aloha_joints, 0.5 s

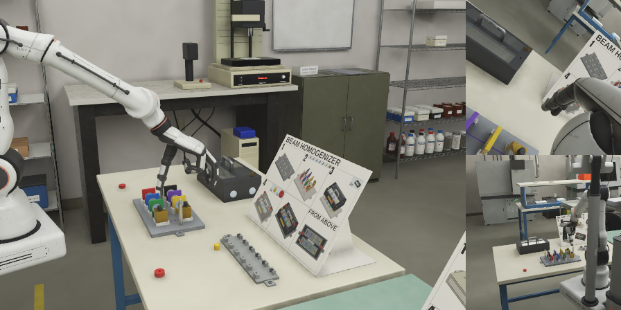R joints 22 -2 125 0 26 -18, 550 -166 139, -4 0 -100, 96 -28 -4, 136, tips 21 -16 175, 33 145 178, 9 149 178, -14 57 94, -31 55 84. Torso joints 529. Camera -135 -1315 625, 58 76 -29, 80 -60 0
[0.386, -0.033, 2.175, 0.005, 0.455, -0.315, 1.00, 0.021, -0.016, 0.175, 0.033, 0.145, 0.178, 0.009, 0.149, 0.178, -0.014, 0.057, 0.094, -0.031, 0.055, 0.084, 0.529]

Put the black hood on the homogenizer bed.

[0.277, 0.026, 2.020, -0.152, 0.556, -0.134, 0.78, 0.021, 0.007, 0.177, 0.034, 0.133, 0.178, 0.009, 0.129, 0.178, -0.014, 0.057, 0.094, -0.030, 0.055, 0.084, 0.529]
